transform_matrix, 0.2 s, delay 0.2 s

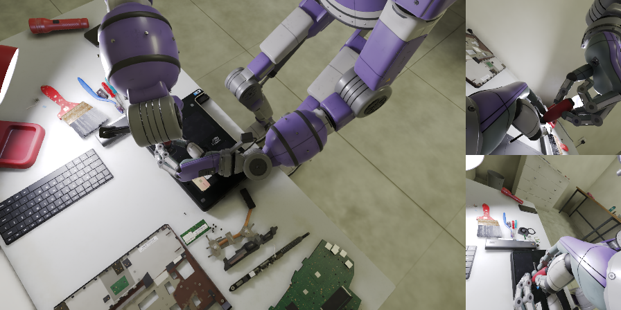R 491 -8 157, 3 2 -100, -64 -77 -4, 10, tips 17 36 123, 22 60 124, 2 62 125, -10 40 61. L 497 -13 107, 21 -98 -2, -98 -21 -5, 9, tips 15 -30 124, 21 -54 126, 4 -54 125, -10 -35 99. Base. Camera 655 340 788, -35 -30 -89, -76 65 8
right matrix: 0.771 -0.636 0.028 0.491 -0.637 -0.771 0.024 -0.008 0.006 -0.036 -0.999 0.157; gripper: 0.010; thumb: 0.017 0.036 0.123; index: 0.022 0.060 0.124; middle: 0.002 0.062 0.125; ring: -0.010 0.040 0.061
left matrix: -0.044 -0.977 0.211 0.497 -0.028 -0.210 -0.977 -0.013 0.999 -0.048 -0.018 0.107; gripper: 0.009; thumb: 0.015 -0.030 0.124; index: 0.021 -0.054 0.126; middle: 0.004 -0.054 0.125; ring: -0.010 -0.035 0.099
base: 0.000 0.000 0.000

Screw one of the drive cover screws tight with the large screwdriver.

right matrix: 0.766 -0.643 0.028 0.491 -0.643 -0.765 0.024 -0.008 0.006 -0.037 -0.999 0.154; gripper: 0.000; thumb: 0.017 0.061 0.112; index: 0.021 0.049 0.120; middle: 0.006 0.047 0.118; ring: -0.010 0.041 0.057
left matrix: -0.043 -0.976 0.212 0.497 -0.026 -0.211 -0.977 -0.013 0.999 -0.048 -0.016 0.107; gripper: 0.010; thumb: 0.015 -0.029 0.124; middle: 0.004 -0.055 0.125
